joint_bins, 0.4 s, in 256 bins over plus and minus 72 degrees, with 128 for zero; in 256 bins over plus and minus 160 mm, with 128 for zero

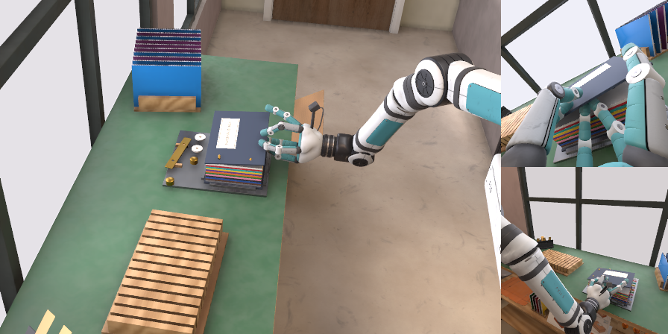R joints 56 95 56 -63 -76 -163, 630 -466 97, 100 6 -1, 0 -14 -99, 9, tips 0 -18 146, 89 -29 145, 8 8 148, -4 8 146, -26 -9 146. Torso joints 841. Base. Camera 462 919 1076, 11 -78 -61, -98 -19 6

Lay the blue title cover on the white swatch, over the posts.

129 128 129 127 128 127 10 128 128 128 128 128 128 129 129 129 124 128 129 124 130 129 128 128 128 128
